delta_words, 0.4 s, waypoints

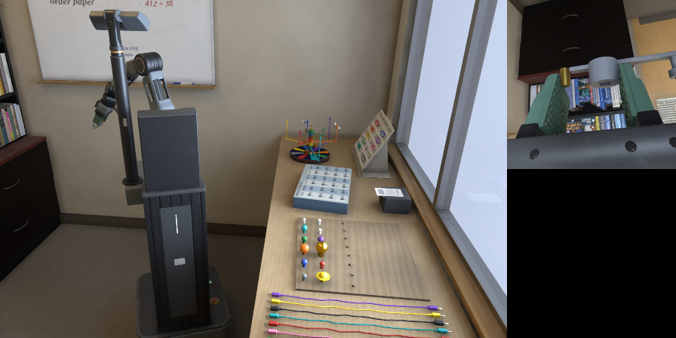R -788 615 2015, -52 85 8, -14 1 -99, 51. Base. Camera 896, 0 40 92, 100 -1 0

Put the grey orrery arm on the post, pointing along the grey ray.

R close 10 B503500493
